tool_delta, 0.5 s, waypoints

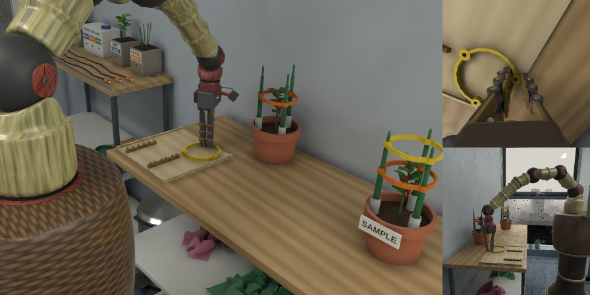R -20 671 1415, 0 100 0, 32 0 95, 18. Camera 1501, 1 44 90, 100 -3 0

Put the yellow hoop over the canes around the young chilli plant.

R500500495500500500482
